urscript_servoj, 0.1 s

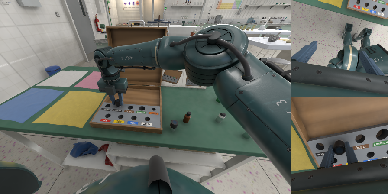R joints 113 -23 -114 53 -53 79 -114, 439 174 863, 0 0 -100, 2 -100 0, 28. L joints 25 145 22 101 -22 115 -153, 199 291 1197, 0 0 -100, 0 -100 0, 110. Torso joints 244. Base. Head 6 40. Camera 114 8 1182, 76 8 -64, 10 -100 0
servoj([1.9646, -0.3941, -1.9916, 0.9285, -0.9225, 1.3756, -1.9823]) # right
rq_move(190) # right
servoj([0.4296, 2.5235, 0.3755, 1.7672, -0.3812, 2.0095, -2.6766]) # left
rq_move(0) # left
set_torso([0.244])
set_base([0.000, 0.000, 0.0000])
set_head([0.0983, 0.6997])

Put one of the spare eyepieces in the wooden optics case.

servoj([1.9547, -0.3948, -1.9978, 0.9333, -0.9290, 1.3646, -1.9790]) # right
rq_move(202) # right
